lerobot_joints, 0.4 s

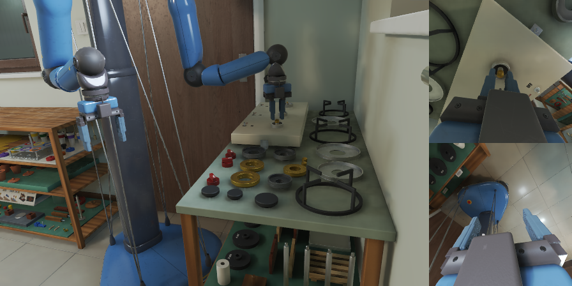R joints 2 -36 141 0 -105 -2, 215 -220 129, 0 0 -100, 0 -100 0, 94. L joints 29 -1 109 0 -107 -70, 378 384 93, 0 0 -100, -66 -75 0, 24. Torso joints 738. Base. Camera 1044 -543 384, -70 63 -32, 68 73 -7
{"right_j1.pos": 1.8, "right_j2.pos": -35.6, "right_j3.pos": 140.7, "right_j4.pos": 0.0, "right_j5.pos": -105.0, "right_j6.pos": -1.8, "right_grip.pos": 100, "left_j1.pos": 29.3, "left_j2.pos": -1.5, "left_j3.pos": 108.5, "left_j4.pos": -0.3, "left_j5.pos": -107.0, "left_j6.pos": -70.4, "left_grip.pos": 25, "t1.pos": 737.9, "forward.pos": 0.0, "left.pos": 0.0, "turn_left.pos": 0.0}

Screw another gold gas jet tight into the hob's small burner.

{"right_j1.pos": 1.9, "right_j2.pos": -35.6, "right_j3.pos": 140.6, "right_j4.pos": 0.0, "right_j5.pos": -105.1, "right_j6.pos": -1.9, "right_grip.pos": 100, "left_j1.pos": 20.9, "left_j2.pos": 2.9, "left_j3.pos": 104.4, "left_j4.pos": -0.3, "left_j5.pos": -107.4, "left_j6.pos": -61.9, "left_grip.pos": 33, "t1.pos": 737.9, "forward.pos": 0.1, "left.pos": 0.0, "turn_left.pos": 0.0}
